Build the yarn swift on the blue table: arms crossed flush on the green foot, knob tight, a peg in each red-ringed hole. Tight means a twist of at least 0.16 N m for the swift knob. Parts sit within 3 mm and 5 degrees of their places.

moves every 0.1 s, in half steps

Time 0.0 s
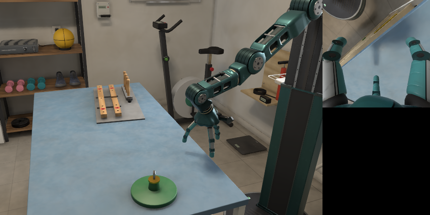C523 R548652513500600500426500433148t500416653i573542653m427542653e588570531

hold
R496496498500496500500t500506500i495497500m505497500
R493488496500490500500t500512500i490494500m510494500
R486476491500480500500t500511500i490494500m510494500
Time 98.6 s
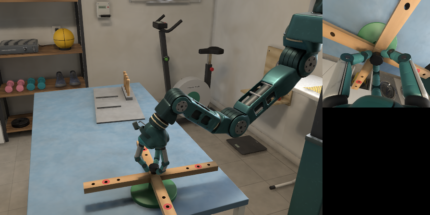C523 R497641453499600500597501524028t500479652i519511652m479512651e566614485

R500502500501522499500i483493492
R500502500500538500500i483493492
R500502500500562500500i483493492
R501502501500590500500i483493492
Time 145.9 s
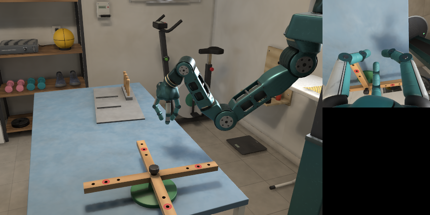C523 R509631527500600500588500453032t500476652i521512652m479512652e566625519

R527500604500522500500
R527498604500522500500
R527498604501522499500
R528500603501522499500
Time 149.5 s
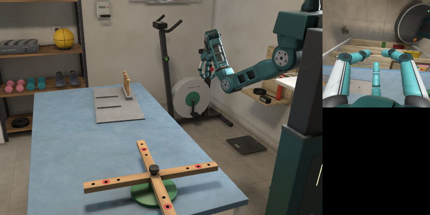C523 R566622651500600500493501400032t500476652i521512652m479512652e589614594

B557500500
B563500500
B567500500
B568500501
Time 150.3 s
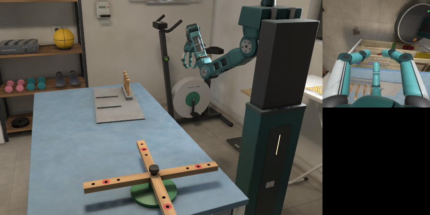C523 R546622704501600500493500400032t500476652i521512652m479512652e569614647

B562500501
B557500501
B551500500
B543500500
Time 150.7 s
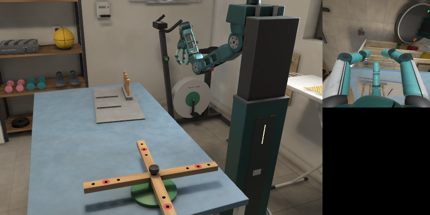C523 R537622727501600500493500400032t500476652i521512652m479512652e560614670

B535500500
B526500500
B517500500
B507500501
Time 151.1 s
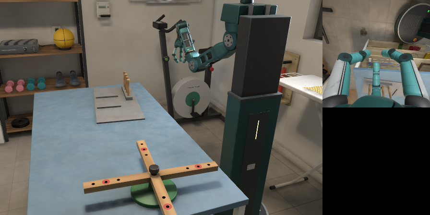C523 R534622736501600500493500400032t500476652i521512652m479512652e556614681

B501500504
B499500512
B500500522
R497500500500498500500 B500500532
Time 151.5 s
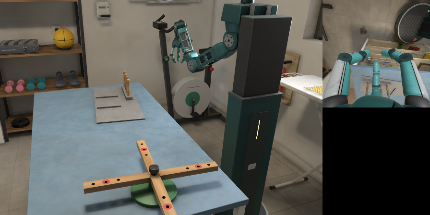C523 R528622732500600500498500400032t500476652i521512652m479512652e554614680

R496502501 B500500540
B500500549
B500500556
R500498497 B500500563
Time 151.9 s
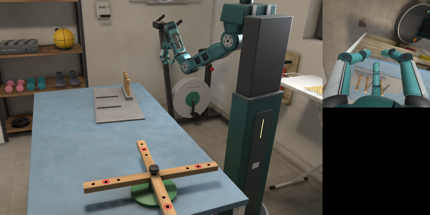C523 R509622719500600500514500401032t500476652i521512652m479512652e543614673

R499500499 B500500569
B500500574
B500500578
B500500580
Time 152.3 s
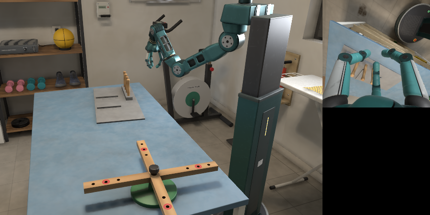C523 R486622696500600500535500406032t500476652i521512652m479512652e530614658

R500498497 B500500582
B500500583
B500500582
B500500580
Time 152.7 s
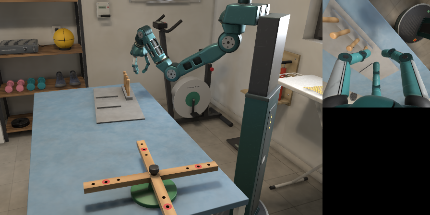C523 R467622664500600501557500418032t500476652i521512652m479512652e519614639

B500500578
B500500573
R501500501 B500500568
B500500562
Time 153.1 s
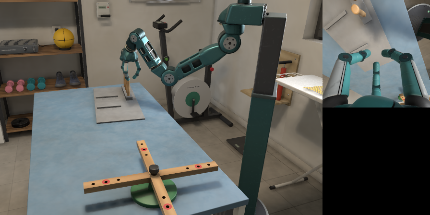C523 R457622634500600501573500432032t500476652i521512652m479512652e513614620

B500500556
B500500548
B500500540
R500500503 B500500530
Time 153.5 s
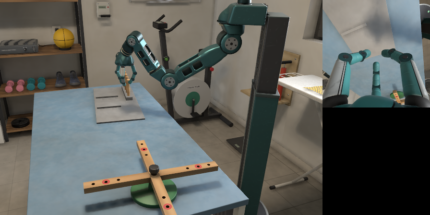C523 R455622614500600501582500442032t500476652i521512652m479512652e512614606

B500500521
B500500512
R500500503 B503500504
B512500500
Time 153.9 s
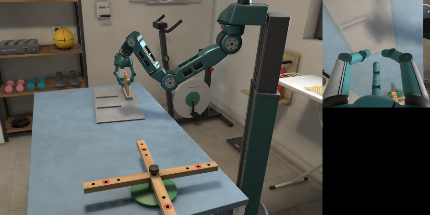C523 R454622610500600501584501445032t500476652i521512652m479512652e512614603

B521500499
B522500500
hold
hold
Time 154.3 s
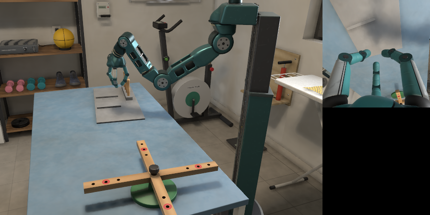C523 R445623612501600500584499445032t500476652i521512652m479512652e504614604

hold
hold
hold
hold
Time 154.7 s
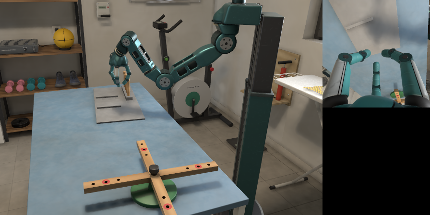C523 R447622611500600501584500445032t500476652i521512652m479512652e505614604

hold
hold
hold
hold
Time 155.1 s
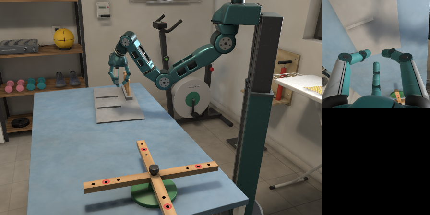C523 R447622611500600501584500445032t500476652i521512652m479512652e505614604

R500502514500502500500
R500502533500504500500
R505502561500508500500
R512502585500512500500
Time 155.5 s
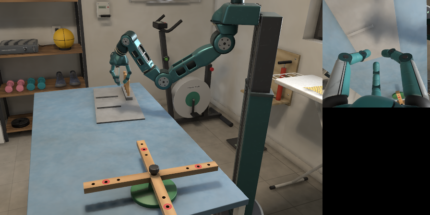C523 R448622620500600501581500441032t500476652i521512652m479512652e505615608

R513502601500514500500
R511502608500514500500
R511504611500514500500
R511504611500514500500
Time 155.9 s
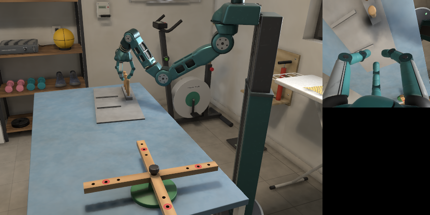C523 R450623644500600500574500433032t500476652i521512652m479512652e506615621

R512502609500512500500
R511504602500512500500
R509510582501510501500
R505516555501506501500
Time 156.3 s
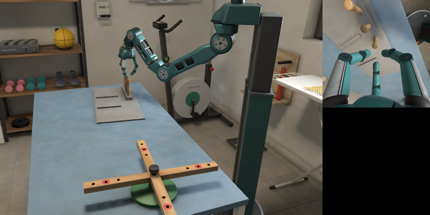C523 R452625663500600500569500428032t500476652i521512652m479512652e508613633

R503516527
R501514507
R500510500
hold
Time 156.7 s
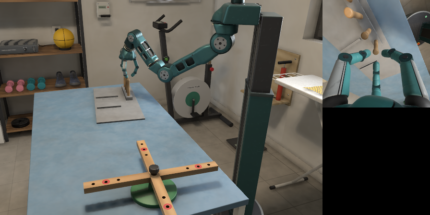C523 R453627666500600500569500427032t500476652i521512652m479512652e510615635

hold
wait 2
R500506500
R500514500
R500526500
